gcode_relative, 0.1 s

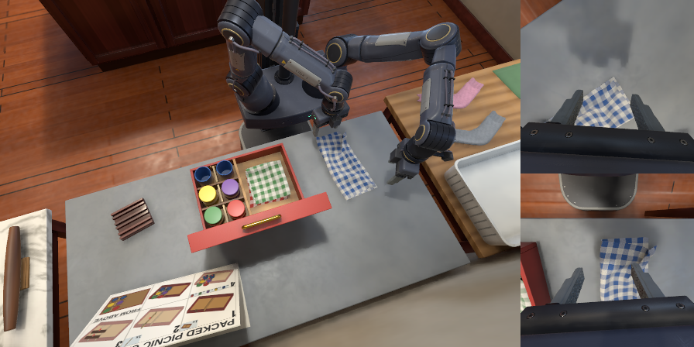R 342 18 914, 1 5 -100, -9 99 5, 70. L 563 164 915, 0 -5 -100, 84 -53 2, 70. Base. Camera 758 -345 1730, -36 10 -93, 30 95 -2

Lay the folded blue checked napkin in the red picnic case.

T1 G91 G1 X2.9 Y-5.3 Z3.2 A0.0 B0.0 C3.9 S69.8
T2 G91 G1 X-2.3 Y0.8 Z3.5 A-0.2 B-0.1 C1.3 S69.8
